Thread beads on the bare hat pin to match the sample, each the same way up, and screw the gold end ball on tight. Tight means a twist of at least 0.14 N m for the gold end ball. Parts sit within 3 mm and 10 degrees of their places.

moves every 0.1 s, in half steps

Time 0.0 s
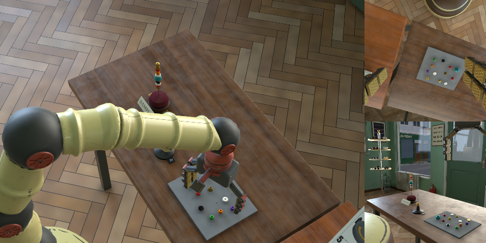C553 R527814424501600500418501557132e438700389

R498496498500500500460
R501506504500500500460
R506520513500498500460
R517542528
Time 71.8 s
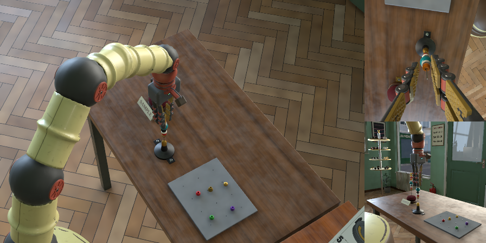C553 R491853516500600500426500433027e450723440

hold
hold
hold
hold
R506492489
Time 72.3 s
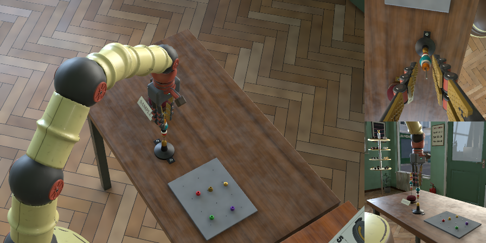C553 R491853516500600500426500433028e449723440

R513486482502502500500
R523480470502516500500
R532478460500530500500
R538482451500536500500
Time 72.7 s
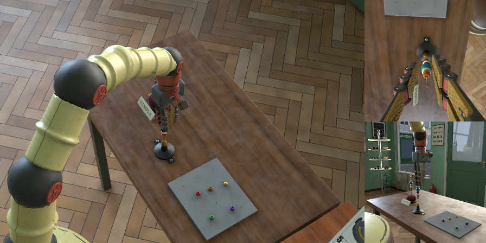C553 R495850511500600500419500442028e450720435

R540488448500538500500
R537496447500538500500
R537502447498538500500
R535510447498538500500
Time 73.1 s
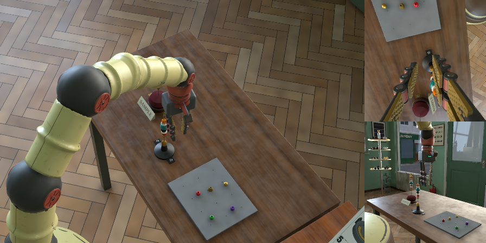C553 R503849500500600500406500466028e453718430

R534518448500538500500
R530526448500538498500
R528532452500538498500
R525538455498538500500
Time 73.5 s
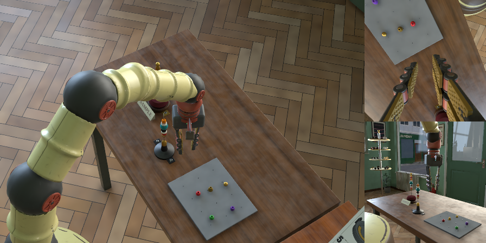C553 R510855490500600501400500493028e457719427

R523542457498538500500
R521544460500538500500
R520544462500538498500
R518546464500536498500
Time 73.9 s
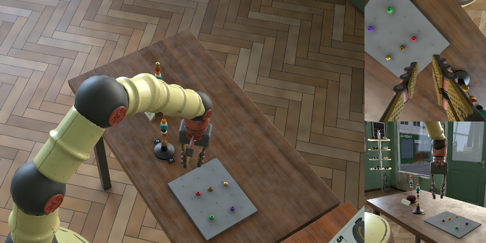C553 R515864482500600500402500521028e462722427

R514550465500536498500
R515552467500538500500
R515550471500538500500
R512548474500538500500
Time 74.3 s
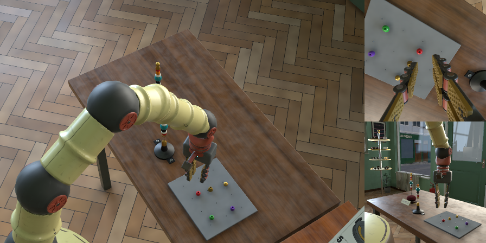C553 R519876476499600500412499547028e468727427

R508542478500538498500
R507528484500538498500
R505516491500534498500
R501506496500522500500
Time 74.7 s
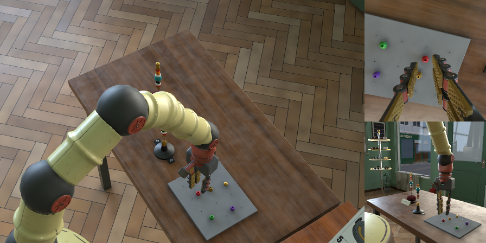C553 R521883472500600500427500569028e472731428

hold
hold
hold
hold
R496498499
